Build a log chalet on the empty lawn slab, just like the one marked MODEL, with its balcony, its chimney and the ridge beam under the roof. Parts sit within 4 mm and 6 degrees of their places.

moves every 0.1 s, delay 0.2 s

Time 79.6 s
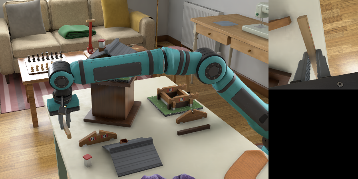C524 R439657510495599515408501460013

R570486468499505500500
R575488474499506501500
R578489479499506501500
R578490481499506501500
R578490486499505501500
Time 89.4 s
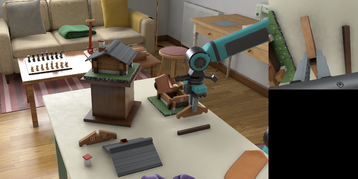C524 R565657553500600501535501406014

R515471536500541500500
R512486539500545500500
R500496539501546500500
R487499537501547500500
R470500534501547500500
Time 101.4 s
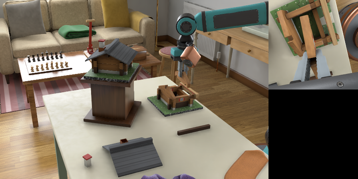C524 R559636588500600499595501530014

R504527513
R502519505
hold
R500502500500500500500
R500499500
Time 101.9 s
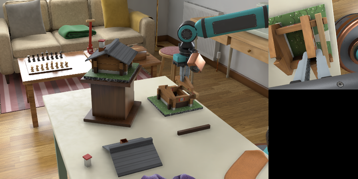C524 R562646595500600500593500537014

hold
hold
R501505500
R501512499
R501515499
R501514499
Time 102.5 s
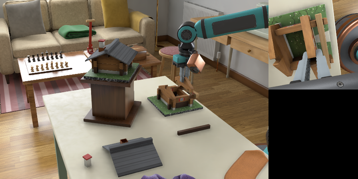C524 R562647595500600500593500537014

R501511500
R501509500
R501506500
R501504500
R501503500
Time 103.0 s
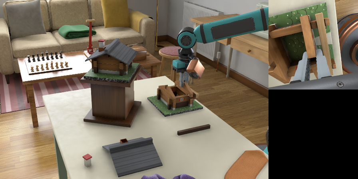C524 R562653595500600500593500537014

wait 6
R501499499
hold
hold
R501499499500500500522
hold
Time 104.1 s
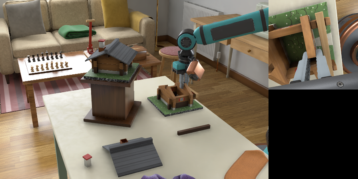C524 R562654595500600500593500537014

hold
R501499500
R501492500
R501478500
R502467494499505500500
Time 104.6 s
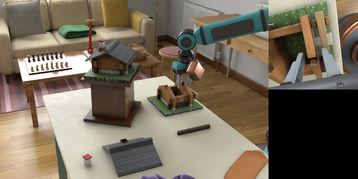C524 R562654595500600500593500537036

R505463482498513499500
R508470466496524499500
R511480451494534499500
R512490441493542500500
R513496436492546501500
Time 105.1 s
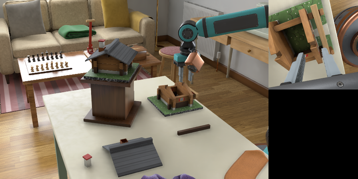C524 R563641585500600496599500513036

R513498434491548502500
R513499434491548503500
R512500435491547505500
R512500437492546506500
R511508440493544507500
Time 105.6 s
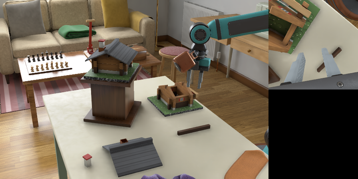C524 R568640557491599487583500445036

R510521446495541507500
R508536456496534506500
R506546470497523504500
R504547483498513503500
R502538492
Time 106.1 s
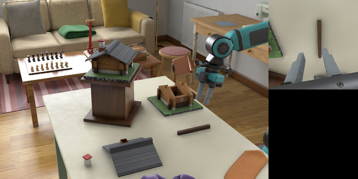C524 R571649536476597490543501410036

R502525497
R501512499
R501504500
hold
hold
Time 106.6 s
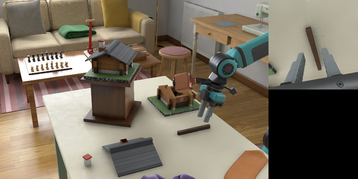C524 R572662533474596491536501407036

hold
R496505498
R492512497
R489520496
R489523496
R492520497
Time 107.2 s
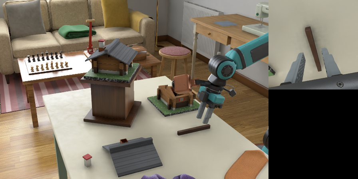C524 R569666532474596491536501407036

R495515498
R498508499
hold
hold
hold
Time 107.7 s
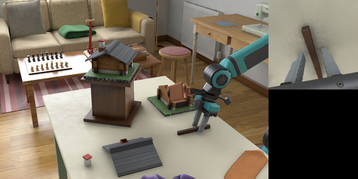C524 R567672531474596491536500407036

R501499500500500500464
hold
hold
hold
hold
hold
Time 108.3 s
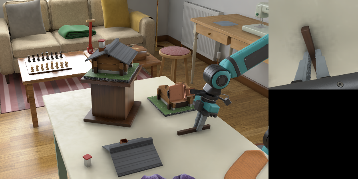C524 R567672531474596491536500407011

R501492500
R501479500
R500460502
R500441505
R498431514
R495429526
R492440541
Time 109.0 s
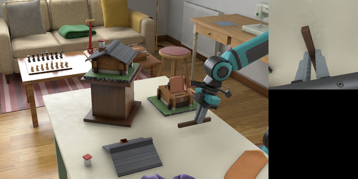C524 R567658532474596490536500407011

R488456557
R486474568
R484487575
R484496578
R484500579501499500500
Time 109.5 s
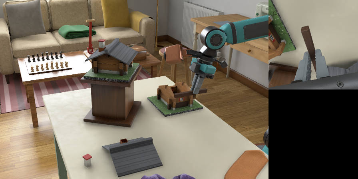C524 R562637554474596490536500407011

R486504574
R487508565
R490511551
R494513534
R497512519
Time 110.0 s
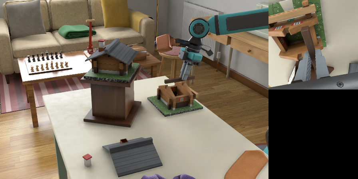C524 R556638585474596489537500407011

hold
hold
hold
R501500500
hold
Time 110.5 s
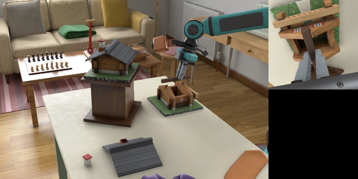C524 R555641592474596490537500407011

hold
R500504500
R500509501
R500511501
R501511501
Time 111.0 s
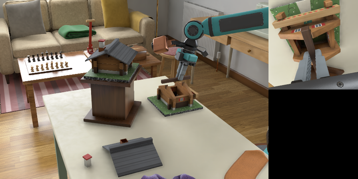C524 R554643592474596490537500407011

R501510500
R501511500
R501511500
R501511500
hold
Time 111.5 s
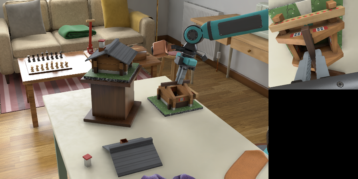C524 R554648592474596490537500407011

hold
hold
R501497500
R501489500
R501482500
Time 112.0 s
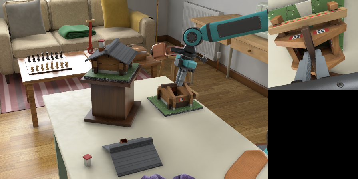C524 R554649592474596490537500407011

R501479499
R501481499
R501486499500499500500
R501491500
hold
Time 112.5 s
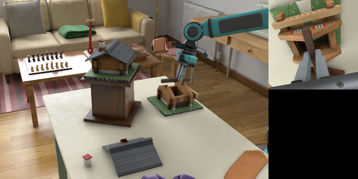C524 R554642592474596490537500407011

hold
hold
R499500499501501498500
R498501498502501496500
R497503498502501495500
R498506498502500495500
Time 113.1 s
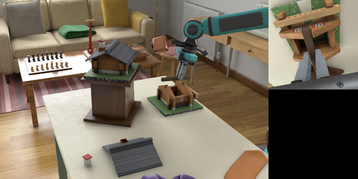C524 R554642592476597491537501407011

R499508499
R500510500
R501511500
R501512500
R501511499
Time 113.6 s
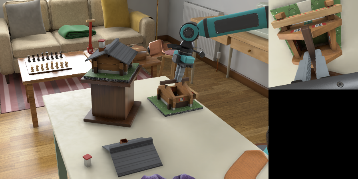C524 R553645592481598493537500407011

R501509500
R501505500
hold
hold
hold
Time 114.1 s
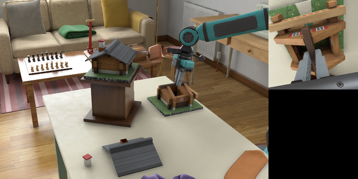C524 R553650592481598493537500407011

hold
R502498500
R504498501
R505498501
R505499501
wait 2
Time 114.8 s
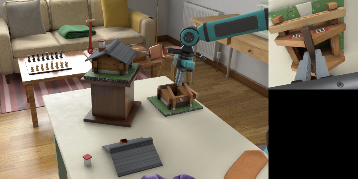C524 R554650592481598493537500407011

R501500500
hold
hold
hold
R501499500500500500521
hold
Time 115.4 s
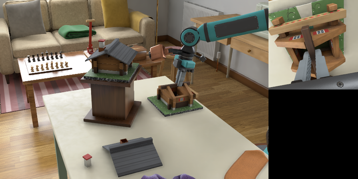C524 R554650592481598493537500407011

hold
hold
R501496499
R501485498
R501474492
R499472474
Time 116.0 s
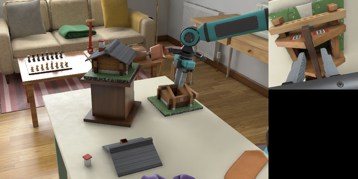C524 R554647592481598493537500407032

R497478452500500499500
R496487434501500498500
R495494425
R494497421501500498500
R491499420500500498500
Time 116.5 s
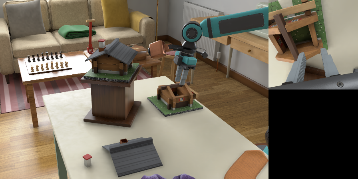C524 R553641572483598494537501407032

R486499421500500498500
R481500422500500497500
R474500425500500497500
R468500427500500496500
R462500431501501496500
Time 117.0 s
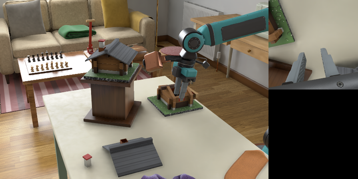C524 R544641535487599496537501407032

R456500434501501495500
R451500438501500495500
R448500441501500495500
R448501444502500495500
R451504447502500495500
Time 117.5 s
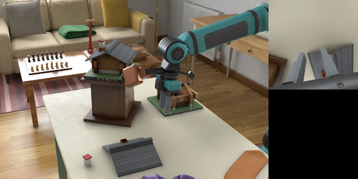C524 R525641510494600498536501407032

R461516459501500496500
R474528472
R487531487500500499500
R495525495
R499515499
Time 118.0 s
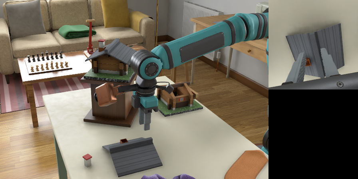C524 R509649493500600501536501407032

hold
hold
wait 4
R500498502
hold
hold
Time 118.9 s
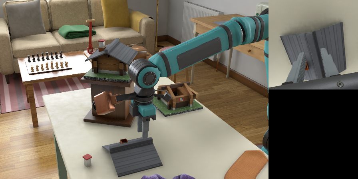C524 R509653493500600501536501407032

hold
R498504500
R496511499500501500500
R495518499
R497520499
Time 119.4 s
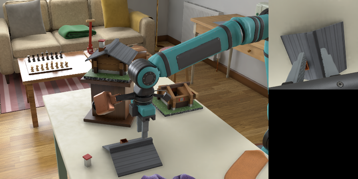C524 R508654493500600501536501407032

R499517500
R500513500
hold
hold
hold
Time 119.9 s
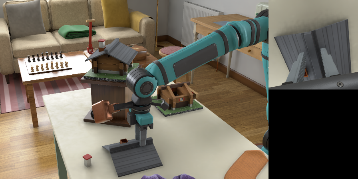C524 R507662492500600501535501406032

R501499501
hold
R501499501500500500468
hold
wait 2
R500496501
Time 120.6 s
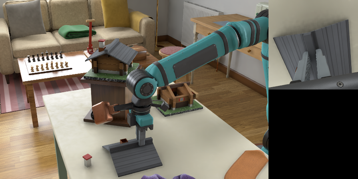C524 R507662492500600501535501407013

R500485501
R501470501
R504450502
R509436505
R519431513
R530436521
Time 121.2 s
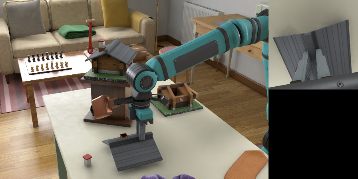C524 R507651493500600501535501406013

R544451531
R555467538
R562483542
R564492544500499500500
R562497547
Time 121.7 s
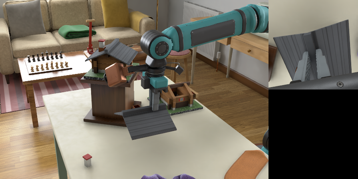C524 R524629504500600501535501406013

R559499552
R553499557
R547499563
R538498568
R529498572
